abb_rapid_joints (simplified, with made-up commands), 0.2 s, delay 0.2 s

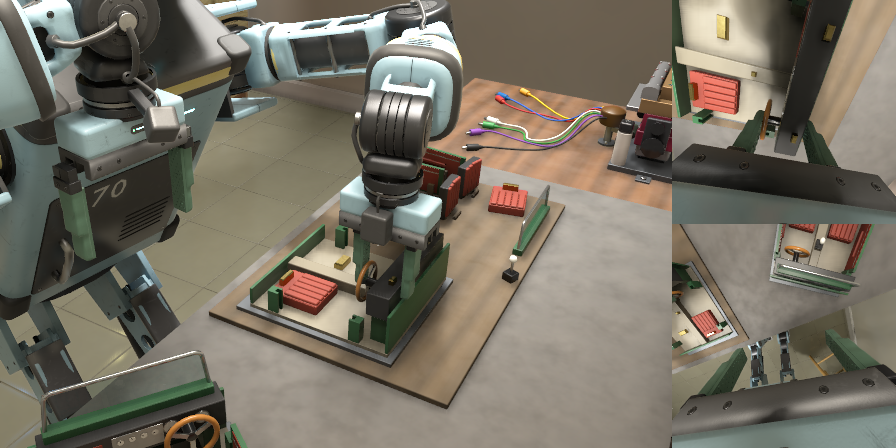R joints 153 45 -89 115 123 -101 74, 389 -188 238, 0 0 -100, 0 -100 0, 110. L joints 134 21 -98 90 -76 87 -13, 523 68 90, 0 0 -100, 99 16 0, 52. Torso joints 378. Base. Camera 925 -559 609, -52 68 -51, 78 62 2
T_ROB_R: MoveAbsJ [153.1,45.1,-89.3,115.3,122.7,-101.4,73.7], v10, fine, tool0;
T_ROB_R: g_MoveTo 110.0;
T_ROB_L: MoveAbsJ [134.2,20.6,-98.1,89.9,-75.7,87.5,-12.7], v10, fine, tool0;
T_ROB_L: g_MoveTo 51.9;
Set_torso [377.6];
Set_base [0.0,0.0,0.0];

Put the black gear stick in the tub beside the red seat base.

T_ROB_L: MoveAbsJ [134.6,20.5,-97.9,89.7,-75.6,87.8,-12.7], v10, fine, tool0;
T_ROB_L: g_MoveTo 63.9;
Set_base [0.1,0.0,0.0];
